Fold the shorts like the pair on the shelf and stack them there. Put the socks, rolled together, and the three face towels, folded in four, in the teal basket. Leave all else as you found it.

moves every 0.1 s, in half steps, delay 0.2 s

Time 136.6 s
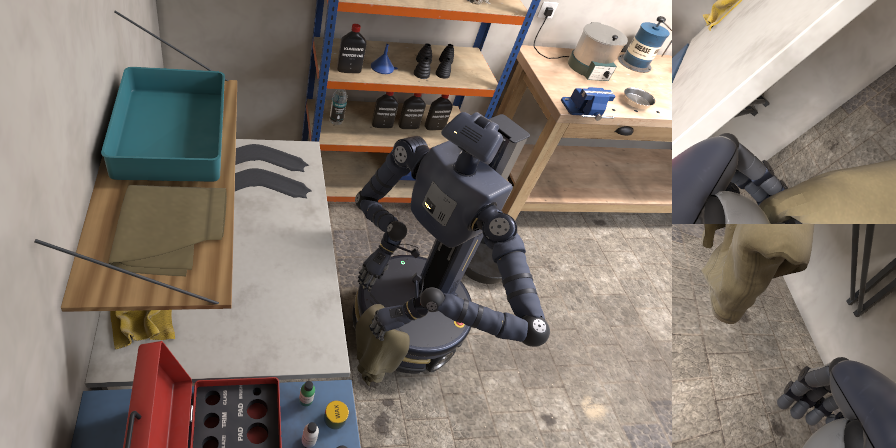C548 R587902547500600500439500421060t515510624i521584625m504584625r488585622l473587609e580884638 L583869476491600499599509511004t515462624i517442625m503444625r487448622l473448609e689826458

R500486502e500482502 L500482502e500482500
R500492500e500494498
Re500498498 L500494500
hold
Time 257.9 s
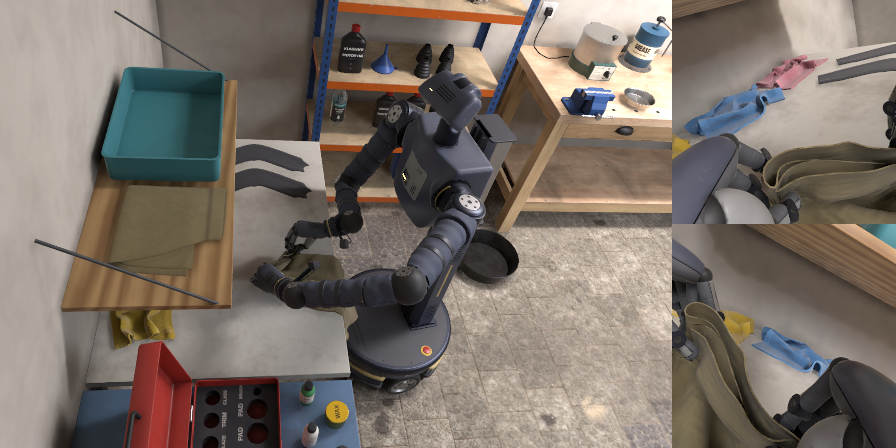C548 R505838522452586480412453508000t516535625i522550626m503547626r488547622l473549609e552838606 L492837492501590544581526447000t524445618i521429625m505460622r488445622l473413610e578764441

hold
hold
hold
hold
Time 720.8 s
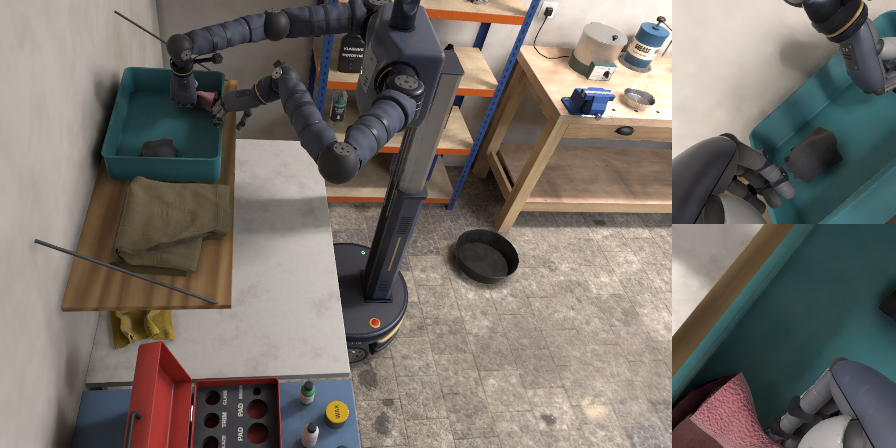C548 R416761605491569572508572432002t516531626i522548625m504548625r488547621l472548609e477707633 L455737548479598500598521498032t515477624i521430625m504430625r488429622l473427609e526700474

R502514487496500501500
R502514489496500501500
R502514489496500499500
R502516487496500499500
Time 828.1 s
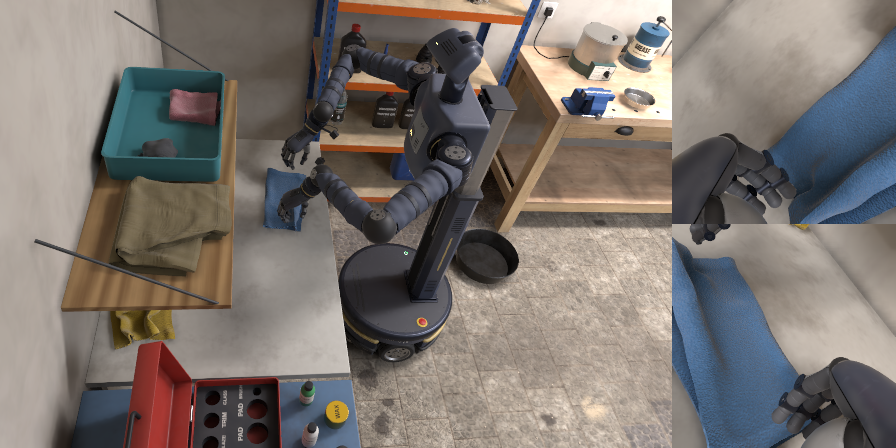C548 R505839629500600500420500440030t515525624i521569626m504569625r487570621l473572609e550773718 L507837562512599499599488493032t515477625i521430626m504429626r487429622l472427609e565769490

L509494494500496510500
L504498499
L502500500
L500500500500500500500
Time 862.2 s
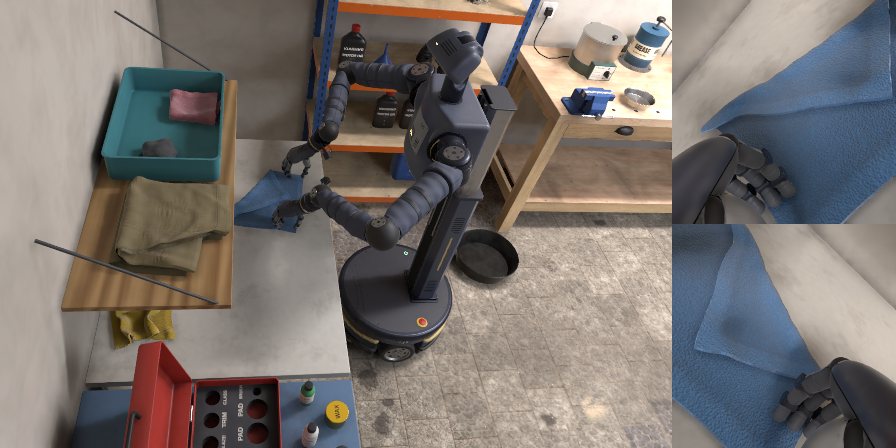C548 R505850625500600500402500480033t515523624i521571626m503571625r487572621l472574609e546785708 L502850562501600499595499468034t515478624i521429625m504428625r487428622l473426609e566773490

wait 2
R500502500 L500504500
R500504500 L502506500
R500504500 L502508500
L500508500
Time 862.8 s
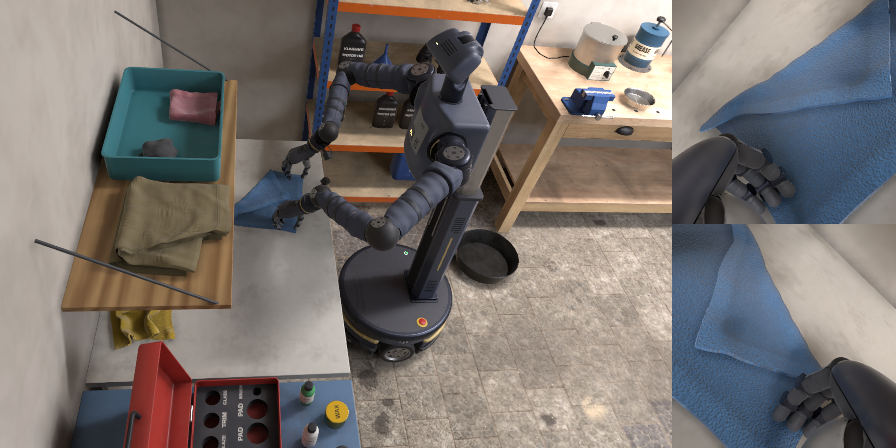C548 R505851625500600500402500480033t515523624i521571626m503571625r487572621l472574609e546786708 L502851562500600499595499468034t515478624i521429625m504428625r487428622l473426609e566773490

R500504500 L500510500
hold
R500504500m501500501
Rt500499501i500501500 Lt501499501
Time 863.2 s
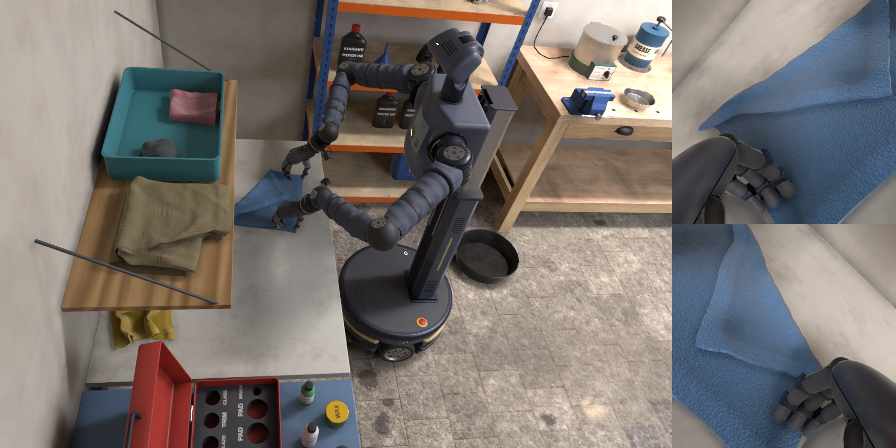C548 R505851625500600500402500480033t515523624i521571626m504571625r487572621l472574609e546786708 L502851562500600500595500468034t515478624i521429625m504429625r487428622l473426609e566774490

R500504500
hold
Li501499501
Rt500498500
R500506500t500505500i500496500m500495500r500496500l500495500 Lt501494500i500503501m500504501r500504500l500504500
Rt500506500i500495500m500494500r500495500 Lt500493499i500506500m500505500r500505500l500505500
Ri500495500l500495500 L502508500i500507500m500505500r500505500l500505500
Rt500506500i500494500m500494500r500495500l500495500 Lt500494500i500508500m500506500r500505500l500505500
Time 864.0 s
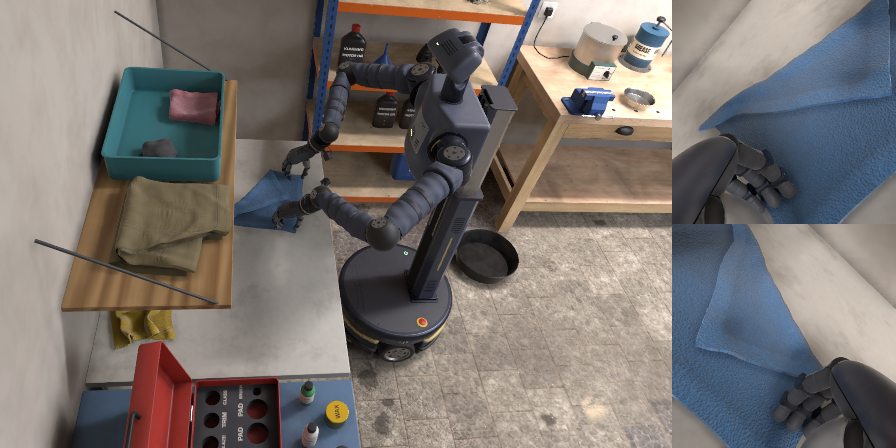C548 R505851625500600500402500480030t515524625i521570626m504569626r487570621l472571609e546786708 L502851562500600500595500468031t515476625i521430626m504430626r487430622l473428609e566774490

Rt500506500i500495500m500494500r500495500l500495500 Lt500496500i500507499m500505500r500505500l500505500
Ri500494500m500494500r500495500l500495500 Lt500496500i500508499m500505500r500505500l500505500
Rt500506500i500494500m500494500r500495500l500495500 L502510500t500495500i500507499m500505500r500505500l500505500
Rt500507500i500494500m500494500r500495500l500495500 Lt500495500m500505500r500505500l500505500
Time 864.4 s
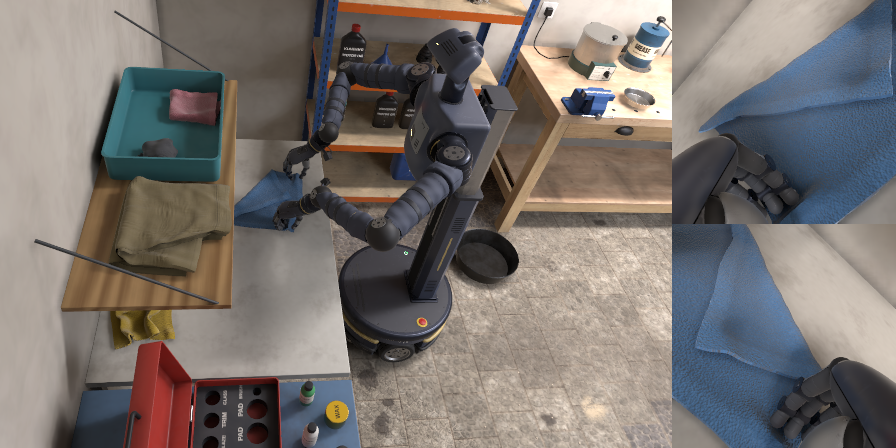C548 R505851625500600500402500480018t515530625i521563626m504562626r487564621l472565609e546786708 L502851562500600500595500468017t515470625i521438626m504437625r487437622l472434609e566774490

Rt500507500i500494500m500494500r500495500l500495500 Lt500495500i500505500m500505500r500505500l500505500
Rt500507499i500494499m500494499r500495500l500495500 Lt501494500i500505500m500505500r500506500l500505500
Rt500508499i500493500m500494500r500495500l500495500 Lt501494499i500505500m500505500r500506500l500505500
Rt500509499i500493500m500494500r500495500l500495500 Lt501493499i500506499m500505500r500506500l500505500
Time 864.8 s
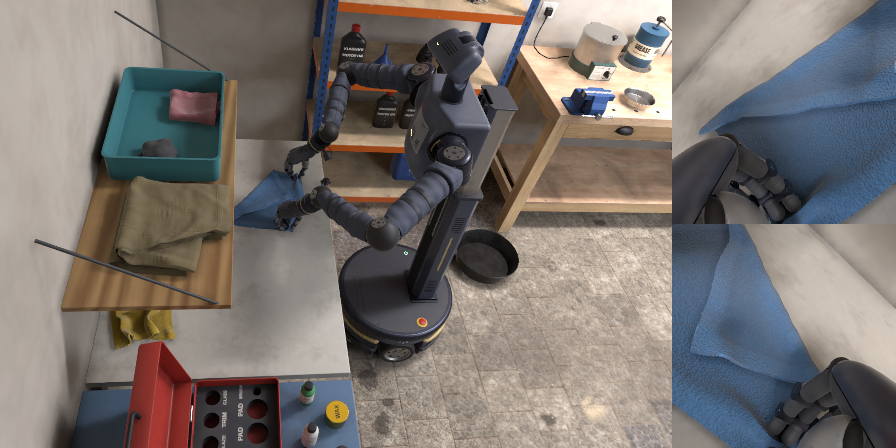C548 R505851625500600500402500480005t515536625i521557626m504555626r487558621l472559609e546786708 L502851562500600500595500468008t514466625i521444626m504443625r487443622l472440609e566774491

Rt500504499i500492499m500494500r500495500l501495500 Lt501496499i500506499m500505500r500506500l500505500
Rt501507498i500495499m500498499r500493500l501494500 Lt501497499i500504499m500505500r500506500l500505500
Rt501516495i499490497m500495497 L502510498i500501499m500506499l501505500
R502506502t502525491i498488495m500494496l500497500 Lt501493498i499504499m500502499
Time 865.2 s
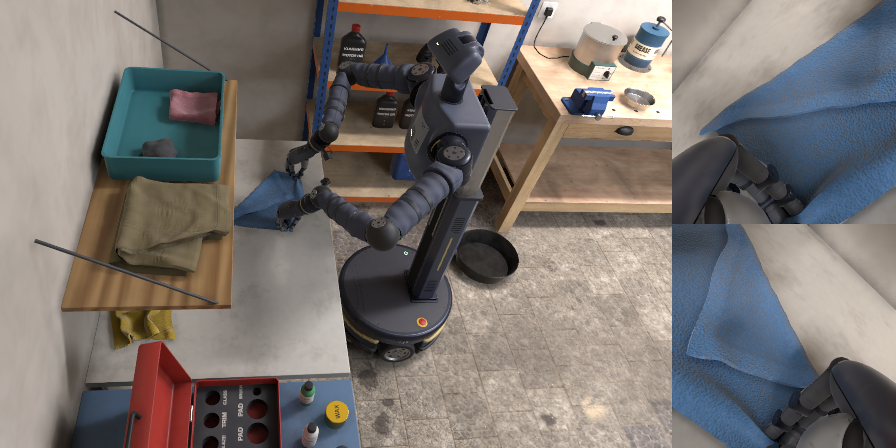C548 R505851625500600500402500480002t515535626i522553626m504552627r487552622l472553609e546786708 L502851562500600500595500468003t515465625i522448626m504447626r487450622l472446609e566774491

R502506502t503530489i498485494m500492496 Lt501484495i499508497m501503498
Lt502477492i499512496m501505497l500501500
Lt503474490i499513494
Lm500506497
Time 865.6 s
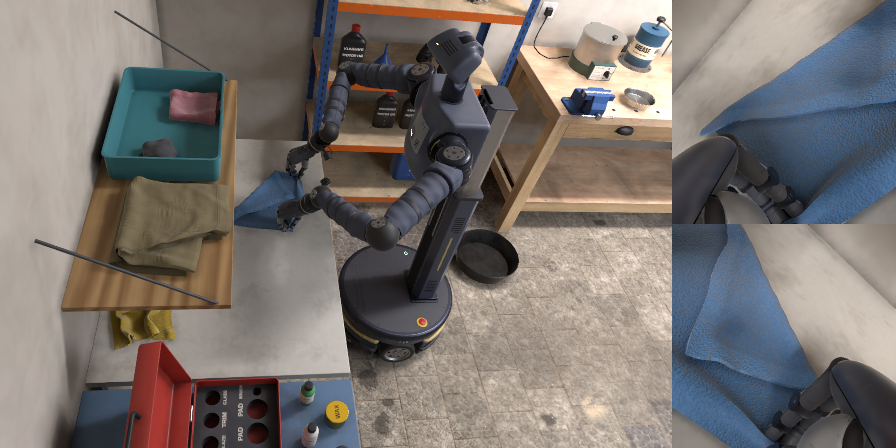C548 R505851625500600500402500480000t514537626i522553626m503553626r487547622l472549609e546786708 L502851562500600500595500468002t515465625i521448626m504448626r487453622l473451609e566774491

R498508502
hold
Li497513495
hold
hold
L500510498500500500500
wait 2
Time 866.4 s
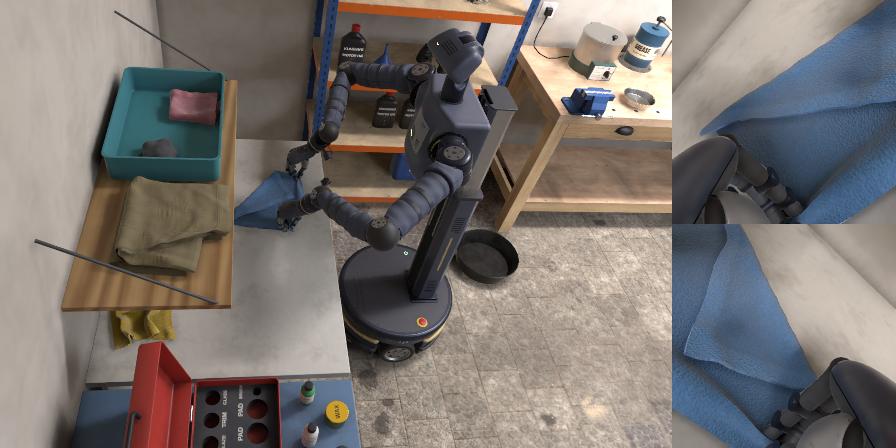C548 R505851625500600500402500480000t514538626i522553626m503553626r487547622l472549609e546786708 L502851562500600500595500468001t514464625i520448626m504448625r487453622l472451609e566774490

L499512496
hold
L500510498
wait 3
R498500500500500502500 L499502496500500500500
R496488501 L499490496500498502500
R492468501501498504500 L497470496503496504500
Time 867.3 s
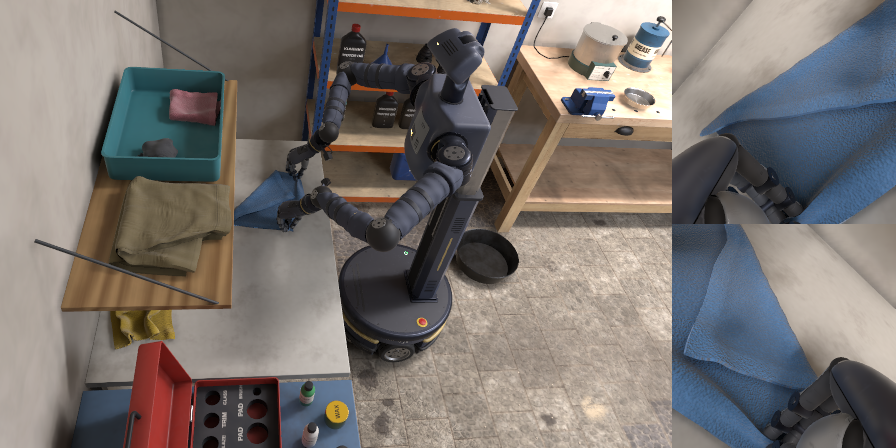C548 R505851625500600500402500480000t514538626i522553626m503553626r487547622l472549609e546786708 L502851562499600500595501468001t514464625i520448626m504448625r487453622l472451609e566774490

R490448502499496508500 L498448498503496508500
R490440502498496511500 L500438500502494510500
R490440502497496509500t503527489e498470511 L502438500501492508500
R490440500499496508500e496468509 L502438500503492508500
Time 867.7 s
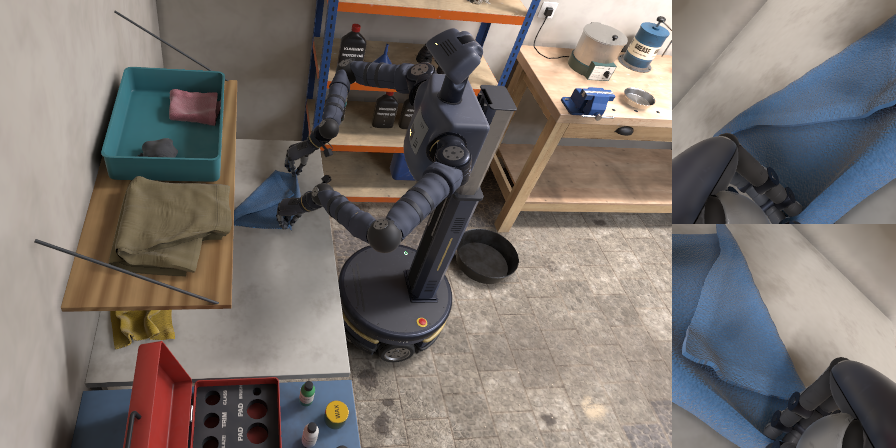C548 R503843625495600499403495478000t515538626i522553627m503553627r487547622l472549609e546783710 L502843562495600502595505470001t514464625i520448626m504448625r487453622l472451609e569772488

R490440500499496506500e497474509 L502440500503490508500
R492440499497498507500e497474509 L504442499501490506500
R494438499497498507500 L506440499501492506500
R498440500499498506500 L506438501501492506500e503470493
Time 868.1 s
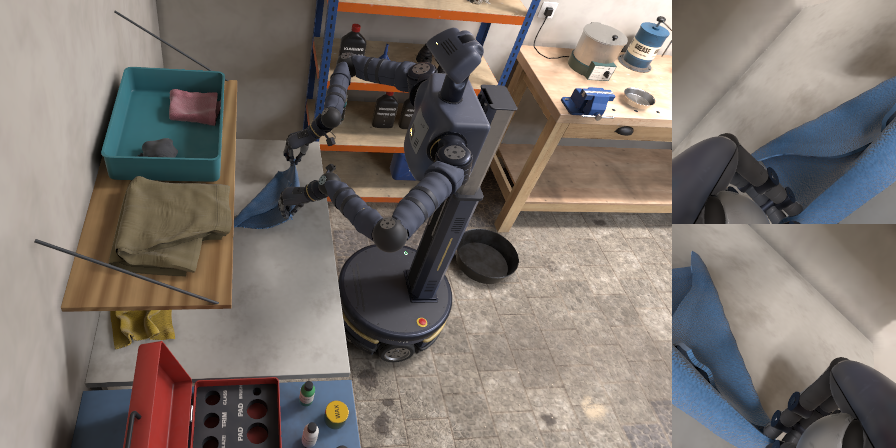C548 R501830625490599498404489476000t515538626i522553627m503553627r487547622l472549609e545776712 L502830562489599503597511477001t514464625i520448626m504448625r487453622l472451609e570767485

R502442502499496506500 L508440501501492506500
R504440501499496506500 L510442500501492506500
R508440501499498504500 L514442501501492506500i499514494
R510442500499498504500 L518442501499494506500m501506497
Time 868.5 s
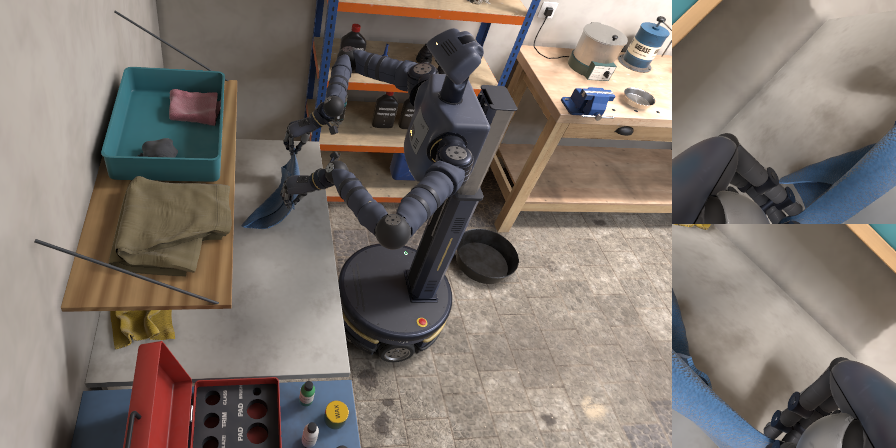C548 R500817625485599496405484474000t515538626i522553627m503553627r487547622l472549609e545771714 L503817562485599503597516483000t514463625i520448626m504448625r487453622l472451609e572762484

R511442502499498506500 L520442500499494504500
R511442502499498506500e501470508 L520442500501494504500
R511442502499498504500e502468510 L518442501501494504500
R513442502499498504500e501468506 L518442501501494504500
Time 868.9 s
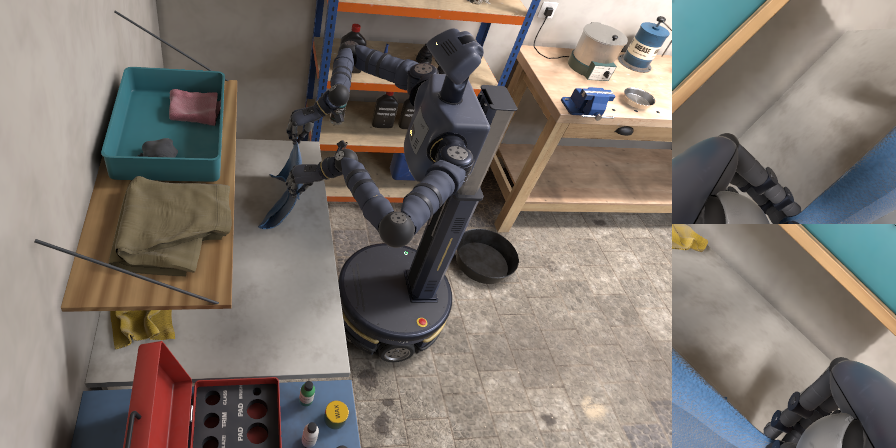C548 R502804625481598495406480473000t515538626i522553627m503553627r487547622l472549609e545766715 L507805562481598502597520488000t513463624i519447626m504448625r487453622l472451609e573758483

R513442502498500502500 L520442500501496504500
R513442502498500502500 L520442500501496504500
R515442503499500504500 L521442502e504470499
R517442503 L519442503498498502500e502466502
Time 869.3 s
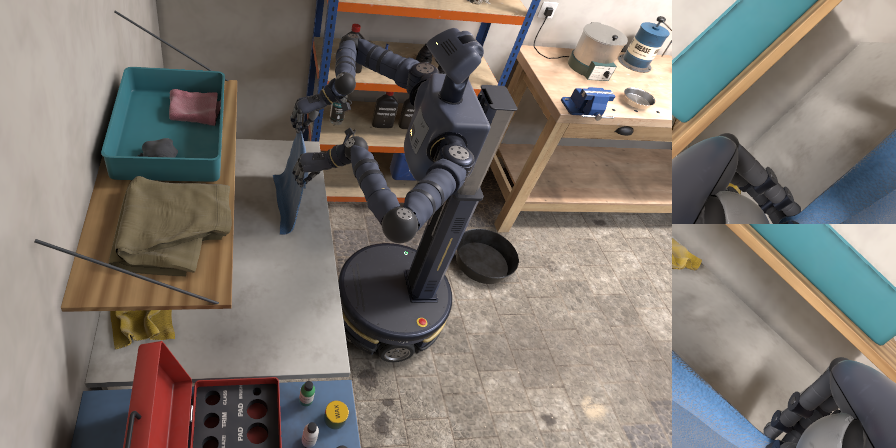C548 R505792625478597494407477472000t515538626i522553627m503553627r487547622l472549609e545759716 L511792562477597502597523492000t513463624i519447626m504448625r487453622l472451609e574752482

R517446503500500502500 L519444503498498502500e502468502
R514458501 L516458501500498502500
R508474501 L510474500
L504490499
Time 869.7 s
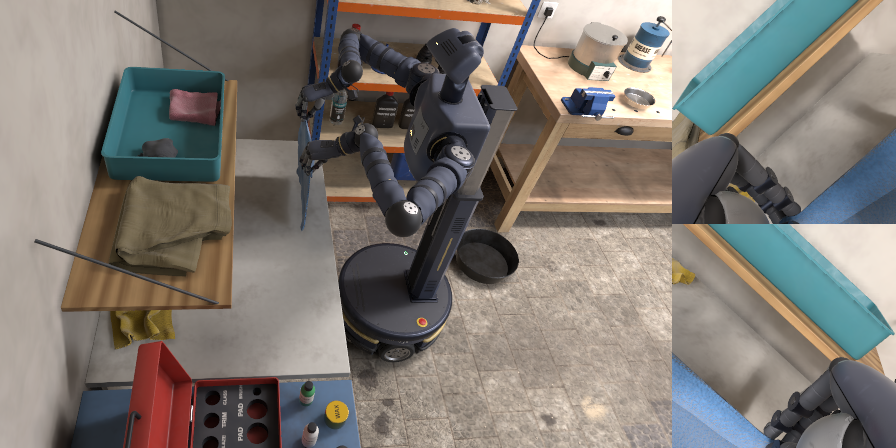C548 R508780626476597493407475472000t515538626i522553627m503553627r487547622l472549609e545754716 L515780563475597501597525494000t513463624i519447626m504448625r487453622l472451609e575746482

R500498500
hold
L500500500
hold
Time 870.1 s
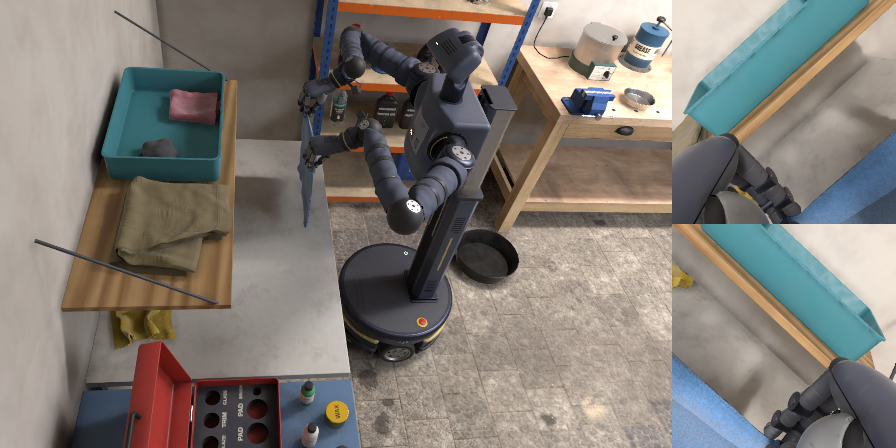C548 R509778626476597494407475472000t515538626i522553627m503553627r487547622l472549609e545753716 L516778562475597502597525494000t513463624i519447626m504448625r487453622l472451609e575746482

hold
hold
hold
hold
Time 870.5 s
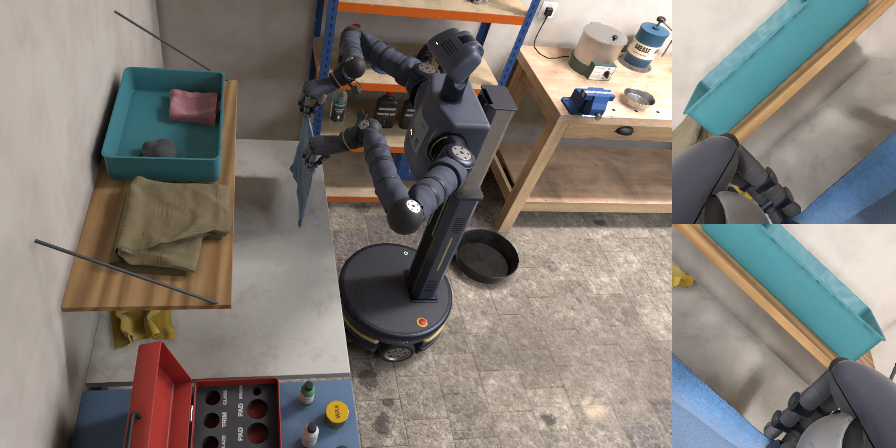C548 R509778626476597493407475472000t515538626i522553627m503553627r487547622l472549609e545753716 L516778562475597502597525494000t513463624i519447626m504448625r487453622l472451609e575746482

hold
hold
hold
hold
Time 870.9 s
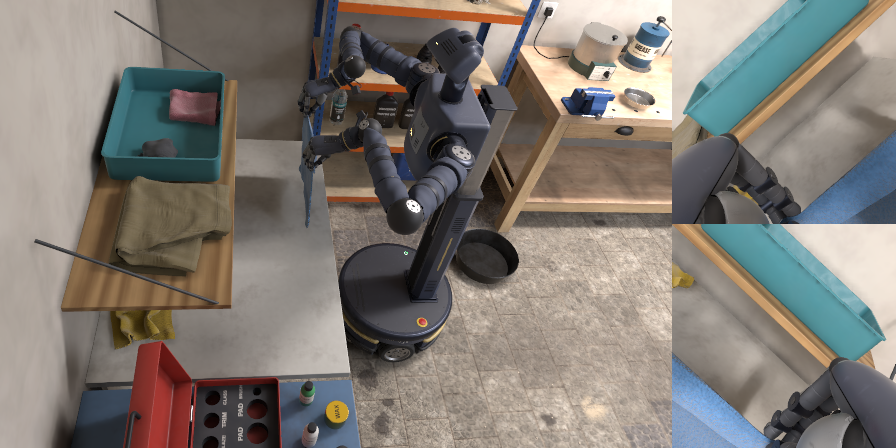C548 R509778626476597493407475472000t515538626i522553627m503553627r487547622l472549609e545753716 L516778562475597502597525494000t513463624i519447626m504448625r487453622l472451609e575746482

hold
hold
hold
hold
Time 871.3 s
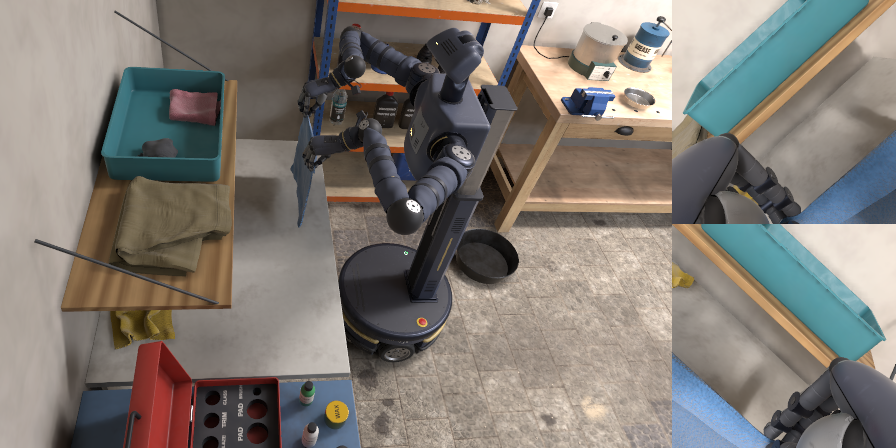C548 R509778626476597493407475472000t515538626i522553627m503553627r487547622l472549609e545753716 L516778562475597502597525494000t513463624i519447626m504448625r487453622l472451609e575746482

hold
hold
hold
hold
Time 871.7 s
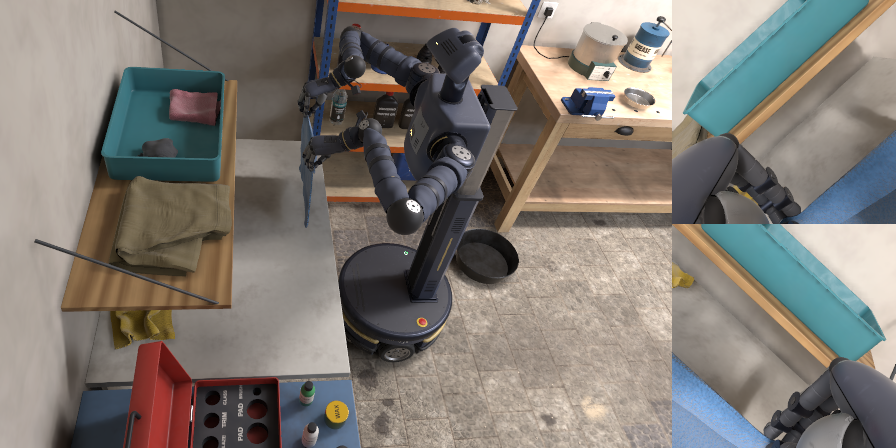C548 R509778626476597493407475472000t515538626i522553627m503553627r487547622l472549609e545753716 L516778562475597502597525494000t513463624i519447626m504448625r487453622l472451609e575746482

hold
hold
hold
hold
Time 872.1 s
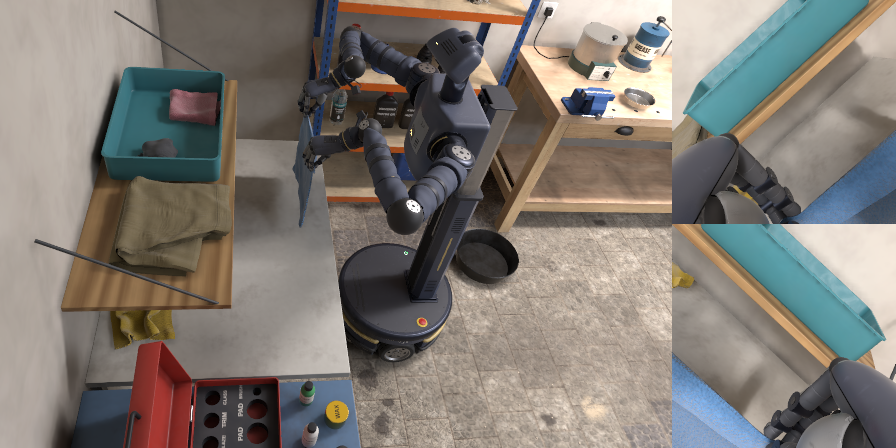C548 R509778626476597493407475472000t515538626i522553627m503553627r487547622l472549609e545753716 L516778562475597502597525494000t513463624i519447626m504448625r487453622l472451609e575746482

hold
hold
R500504502498500500500 L500506500
R500512502 L500512500500498500500
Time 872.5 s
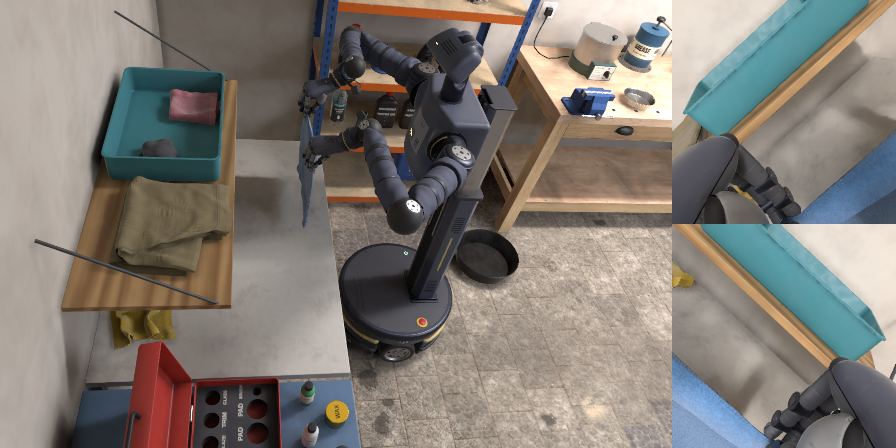C548 R509778626476597493407475472000t515538626i522553627m503553627r487547622l472549609e545753716 L516778562475597502597525494000t513463624i519447626m504448625r487453622l472451609e575746482

R498526502498500502500 L500524500
R496536503 L498534500500500502500
R490538502 L494538499500500502500
R486536499 L487536498
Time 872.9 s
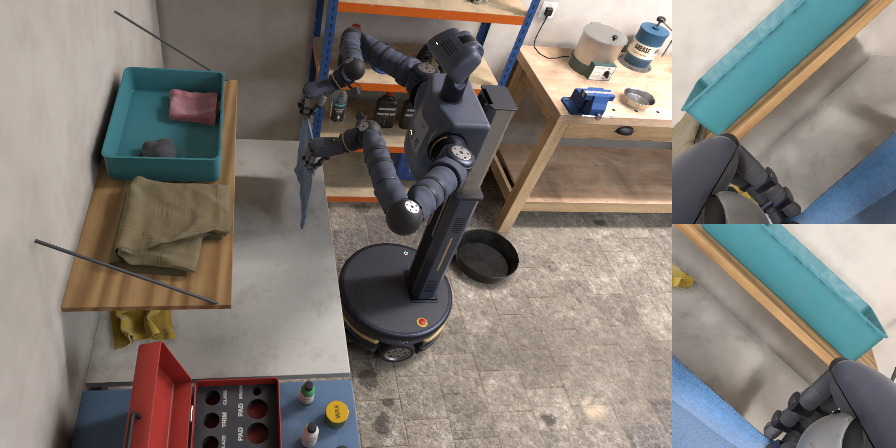C548 R508783626475596492408474472000t515538626i522553627m503553627r487547622l472549609e546756717 L516783563474597502597526494000t513463624i519447626m504448625r487453622l472451609e574748482

R479534498 L479534498
R473532497 L473532495
R469530497 L471530495
R471528497 L471528495e494508503
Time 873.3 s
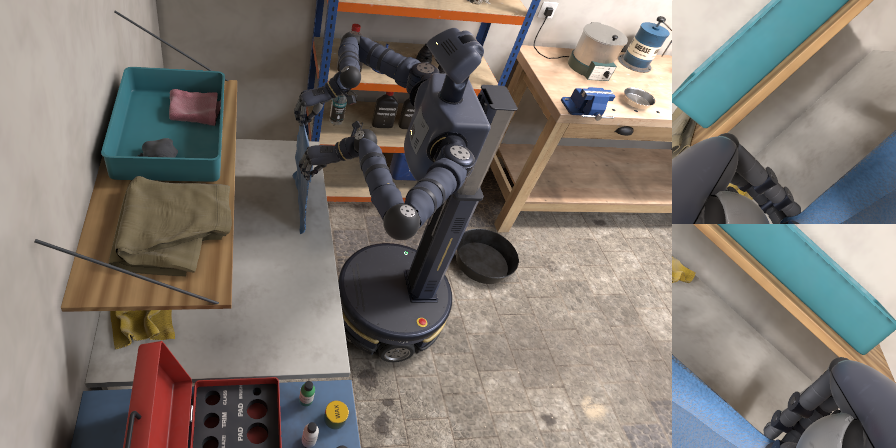C548 R505789626475596492408474472000t515538626i522553627m503553627r487547622l472549609e546761717 L512789562474597502596526495000t513463624i519447626m504448625r487453622l472451609e573753483

R469524495 L469524495
R467524496 L467524496
R467524498 L467524496
R467522498 L467522496
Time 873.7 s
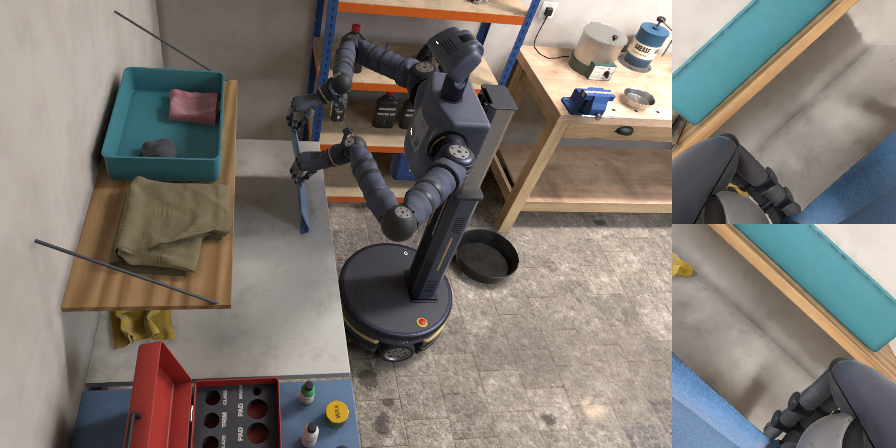C548 R498795625475597492408474472000t515538626i522553627m503553627r487547622l472549609e545764715 L506795561474597502597526495000t513463624i519447626m504448625r487453622l472451609e572755484

R467522496 L467524496
R467524496 L467524496
R467526498e495508495 L469524495
R469526497e492506489 L469526495e492506510
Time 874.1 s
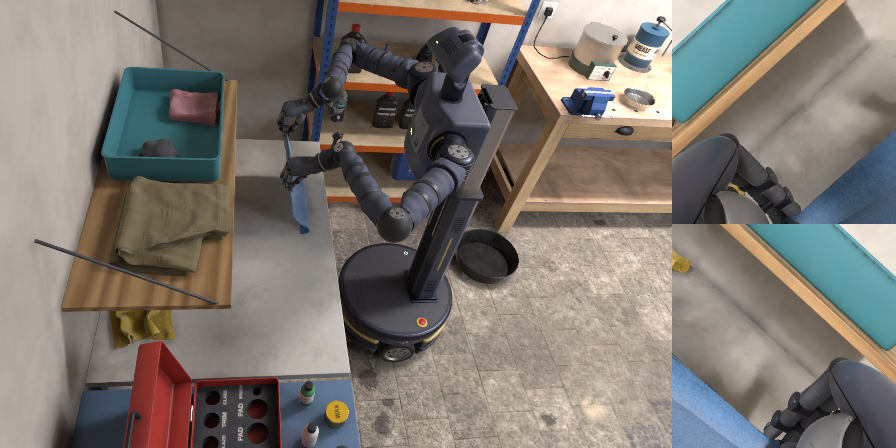C548 R491800624475597492408474472000t515538626i522553627m503553627r487547622l472549609e544766713 L498800560474597502596526495000t513463624i519447626m504448625r487453622l472451609e570758485

R469524495e492508487 L469526495
R469524497 L469522495
R469526497 L471526495
R469526497 L471528495
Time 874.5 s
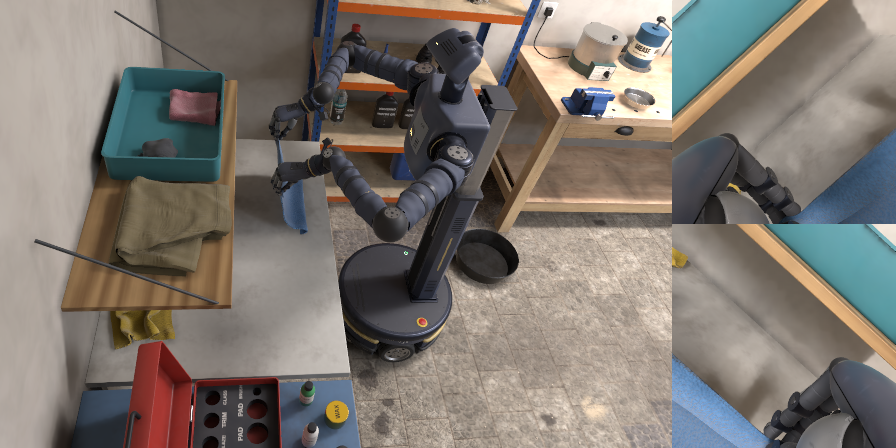C548 R484806623475597492408474472000t515538626i522553627m503553627r487547622l472549609e543768711 L491806560474597502596526495000t513463624i519447626m504448625r487453622l472451609e567759487

R469528497 L471528497
R471528497 L471528497
R471528497 L471528495
R473528497 L473528495
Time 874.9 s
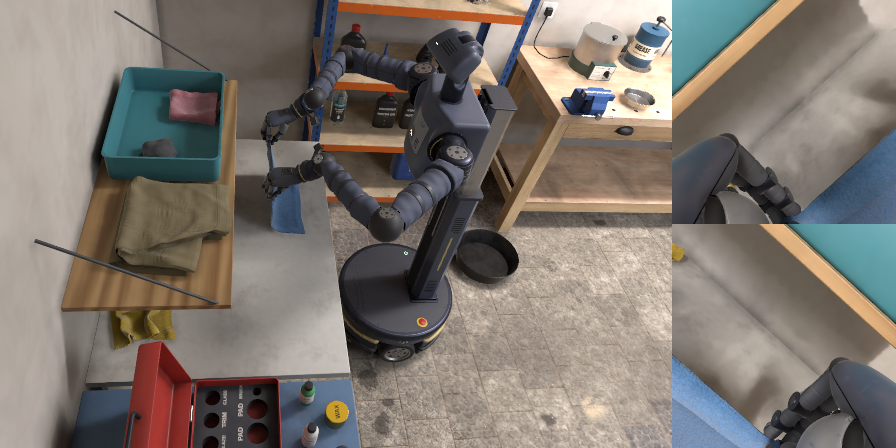C548 R477812622475597492408474472000t515538626i522553627m503553627r487547622l472549609e541771709 L485812559474597502596526495000t513463624i519447626m504448625r487453622l472451609e565763489

R473530497 L473528497
R473530499 L473532497
R475530498 L475532496
R477530498e494508487 L477530496
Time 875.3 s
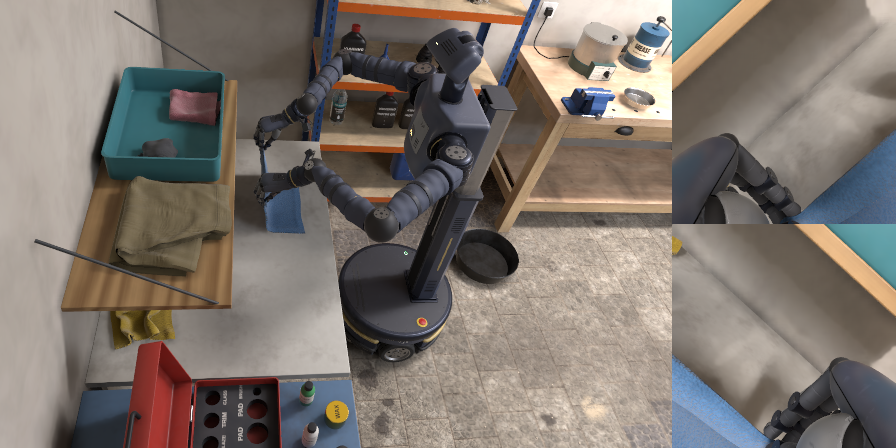C548 R471818622475597492408474472000t515538626i522553627m503553627r487547622l472549609e540774705 L479818558474597502596526495000t513463624i519447626m504448625r487453622l472451609e563766492

R481524497 L483522497
R487512498 L489514498e493500507
R496506501
L500500500
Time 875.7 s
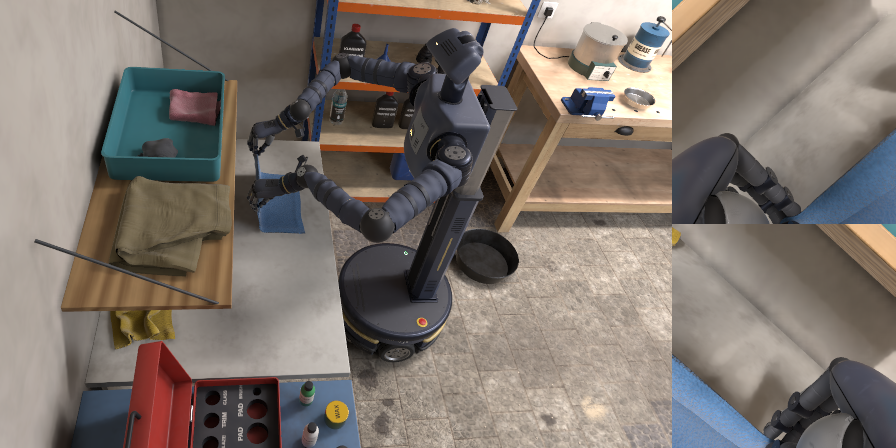C548 R466824621475597492408474472000t515538626i522553627m503553627r487547622l472549609e539776703 L474824557474597502596526495000t513463624i519447626m504448625r487453622l472451609e561768494

hold
hold
hold
hold
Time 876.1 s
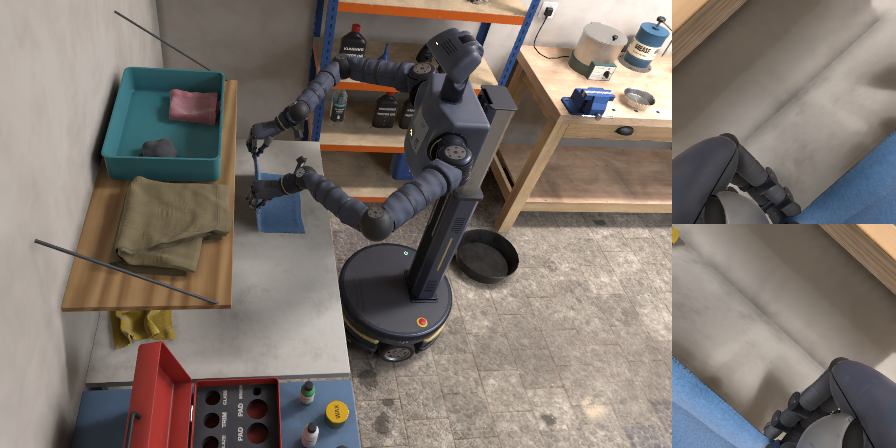C548 R466824621475596492408474472000t515538626i522553627m503553627r487547622l472549609e539776703 L474825558474597502596526495000t513463624i519447626m504448625r487453622l472451609e561768494

hold
R504502501502500498500 L502502500500500498500
R508506501503500493500 L506506501499500494500
R516512501504500489500 L514512501498500488500
R523518502503500485500 L520518500498500486500
R527520503504500487500 L527518501500500488500
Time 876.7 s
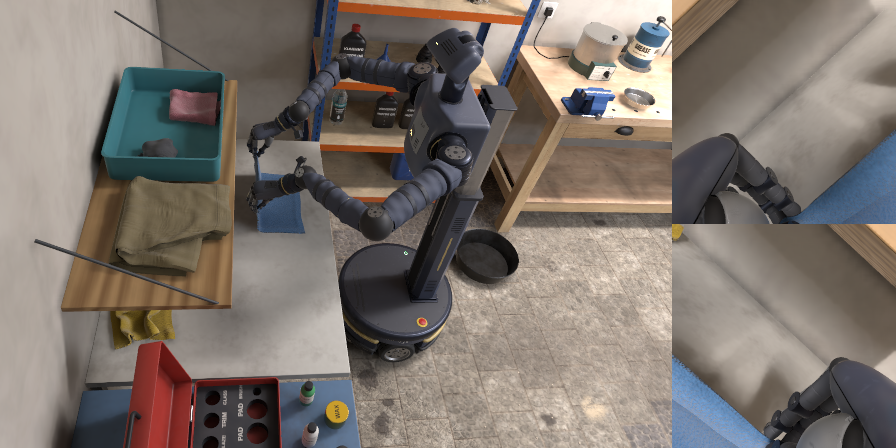C548 R468826621479598494407478472000t515538626i522553627m503553627r487547622l472549609e539775703 L476826558479598501598521495000t513463624i519447626m504448625r487453622l472451609e561767494

R529518503502500489500 L529518503500500490500
R531518505503500491500 L531518503499500492500
R531516505503500493500 L531516505499500492500
R531516505503500493500 L531516505499500492500
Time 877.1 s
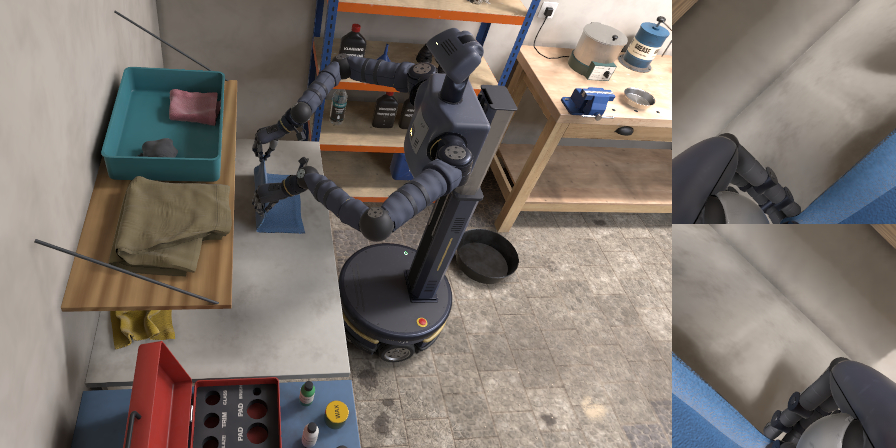C548 R474830622487599496405486472000t515538626i522553627m503553627r487547622l472549609e539776704 L482830558486599501599514494000t513463624i519448626m504448625r487453622l472451609e561768494

R531516505501500494500 L531516505501500494500
R531518503501500494500 L531518503501500492500
R531516503503500491500e503498506 L531516503499500492500
R531516503504500491500e501496504 L531516503498500490500
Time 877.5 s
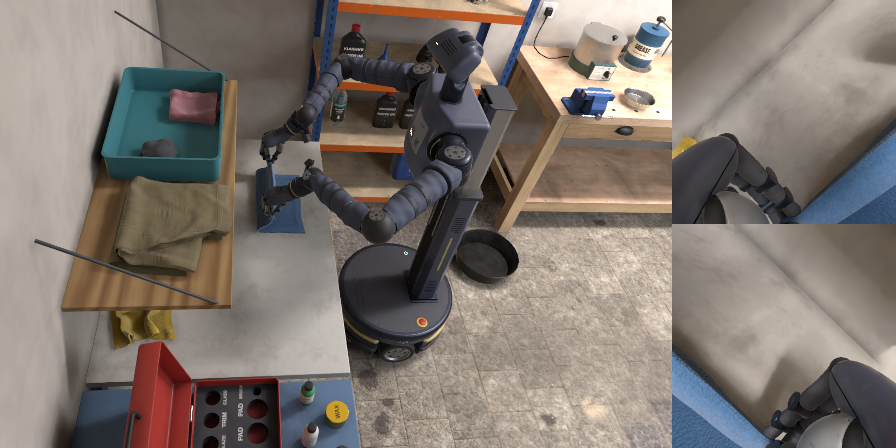C548 R481834623492600497405491471000t515538626i522553627m503553627r487547622l472549609e541778705 L489834559491600501599509495000t513463624i519448626m504448625r487453622l472451609e563769492

R529516505504500491500 L531516503500500490500e502496498
R529518505502500489500 L529516503500500490500
R529516505502500489500 L529516505500500490500
R529516503504500489500 L531518505498500488500
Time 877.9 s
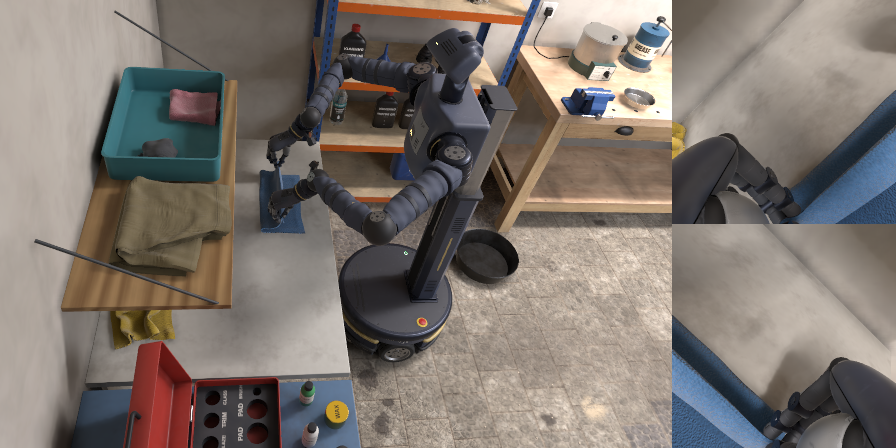C548 R488837623499600499404498471000t515538626i523553627m503553627r487547622l472549609e541777706 L495837560498600500600502495000t513463624i519448626m504448625r487453622l472451609e563769492

R529518503504500489500 L529518503498500488500
R529518503502500489500 L529518503500500490500
R529518503503500491500 L527518503500500490500
R523514502503500493500 L521514502499500492500
